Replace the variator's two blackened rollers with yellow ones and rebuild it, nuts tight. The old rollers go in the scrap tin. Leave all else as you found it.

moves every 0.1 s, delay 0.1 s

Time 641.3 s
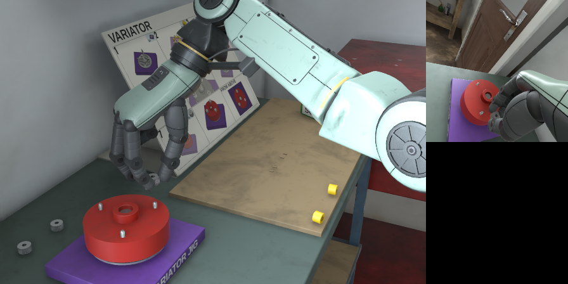C526 R481592415500600500409499459009t519543648i530570649m507572649r486551567e558555369

R538501512500517499500
R538501512500517500500
R537501513500518500500
R537501513500518499500
R536501513500517499500
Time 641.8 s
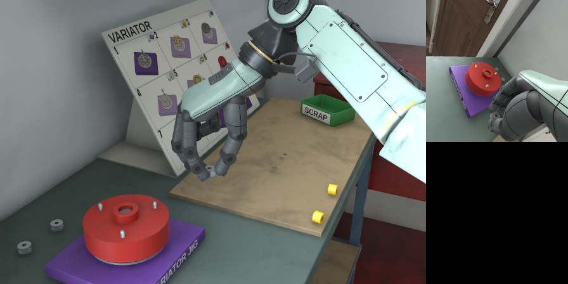C526 R502593422499600500400499493009t519543648i530570649m507572649r486551567e572562360

R536503512500517499500
R535504511501517499500
R531507511501517499500
R526512509500518499500
R520518507500518499500
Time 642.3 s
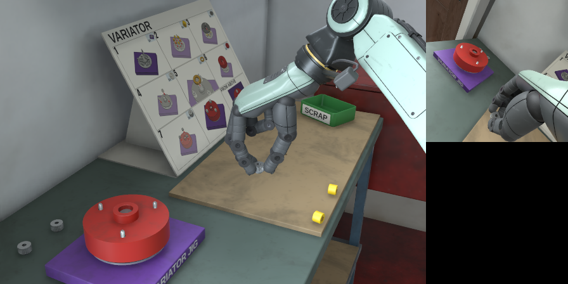C526 R520595428499600500404499526009t519543648i530570649m507572649r486551567e581565351

R515523505500517499500
R510528503501517499500
R505530502501515500500
R501525500501509500500
R500518499
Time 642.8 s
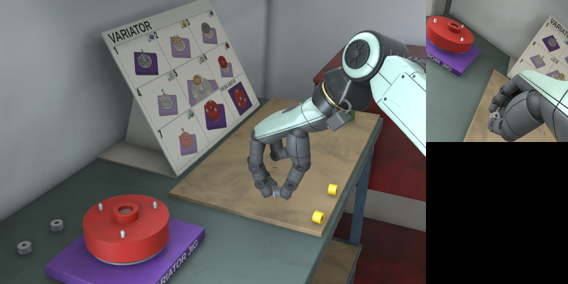C526 R527609430500600499416500554009t519543648i530570649m507572649r486551567e586567341

R499512500
R499508500t500512496i499494498m500494497
Rt500504499i500498499m500498499
R500501500t500499500i500501500m500501500
hold
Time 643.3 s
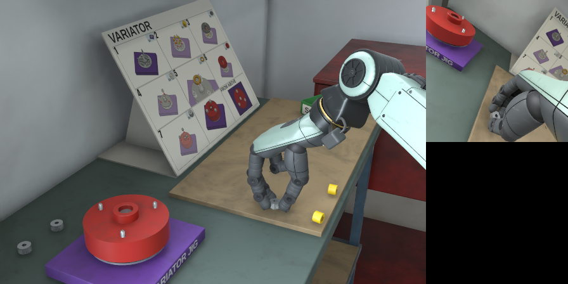C526 R527614431500600500417500555011t519542648i531571649m507573649r486551567e587567339

Rt500499500i500501500m500501500
Ri500501500m500501500
Rt500497500i500503500m500503500
Rt501492500i500508500m500507500r500499504
Rt501493500m501507500r500499506
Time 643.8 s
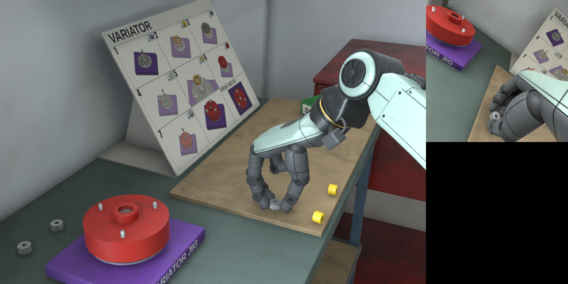C526 R527614431500600500417500555017t518539648i531574650m507576649r486551567e587567339

Ri500505500m501503500r500499506
Rr500499507
Rr500499506
Rr500498505
Rr500499503
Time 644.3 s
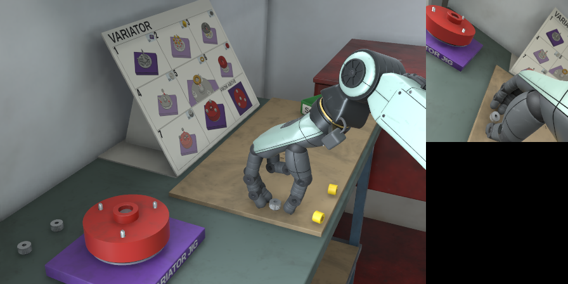C526 R527614431500600500417500555028t519533648i531580650m508580649r487549578e587567339

hold
R500498500
R500490499
R500479499
R499468500
R497461499500499500500
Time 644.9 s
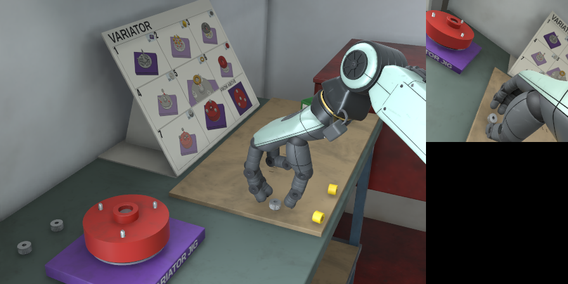C526 R527609430500600501417500555028t519533648i531580650m508580649r487548580e587567339

R488459495499498500500
R477461489499497500500t500497500i500502500m500502500
R465474482499497500500t500494500i500506500m500506500
R456487478500497500500t500493500i500507500m500507500
R452495476500498500500
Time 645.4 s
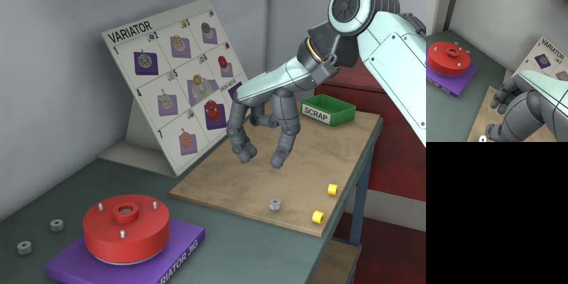C526 R517589426500600500415500552033t519530648i531582650m508582649r487548580e583566345

R452499476499498500500
R453500477
R453500477500498501500
R453500476500497501500
R455501477
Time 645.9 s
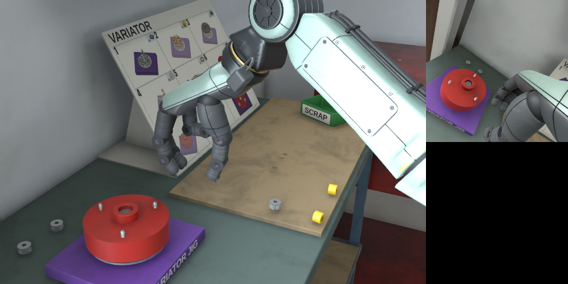C526 R491588413501600500413501549042t519526648i531587650m508587650r487548580e575565347

R461502480500498501500
R467504483
R477508489500499501500
R487510494500499501500
R495507497
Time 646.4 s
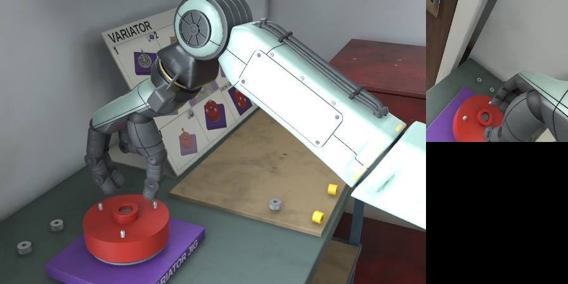C526 R471590403501600500411501546042t519526648i531587650m508587650r487548580e566563348

R499502499
hold
hold
R500503500
R500507500
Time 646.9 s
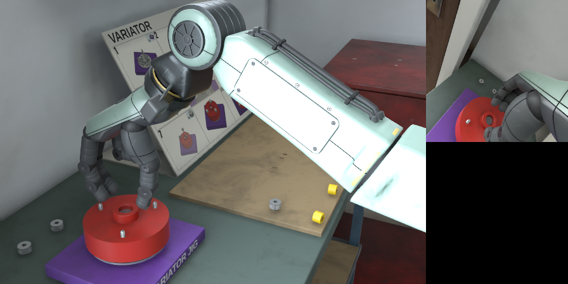C526 R469592402500600500411500546042t519526648i531587650m508587650r487548580e566563348

R500510500
R500510500
R500509500
R500508500
hold
